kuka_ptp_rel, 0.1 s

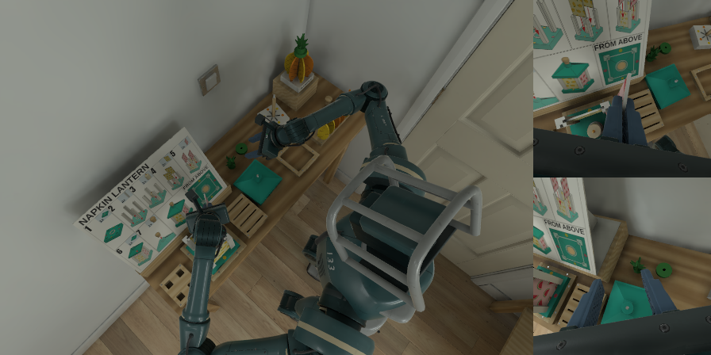R joints 65 65 -62 130 -126 71 49, 480 -212 256, 65 18 -74, 27 -96 0, 50. L joints 75 35 -64 111 -110 77 25, 495 39 283, 39 -43 -81, -73 -69 1, 3. Torso joints 434. Base. Camera 205 239 1247, 17 -35 -92, -90 -44 1

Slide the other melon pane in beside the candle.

L: PTP_REL {A1 -0.09, A2 1.68, A3 0.23, A4 1.38, A5 -1.33, A6 1.18, A7 3.58}
L: GRIP(0.2)
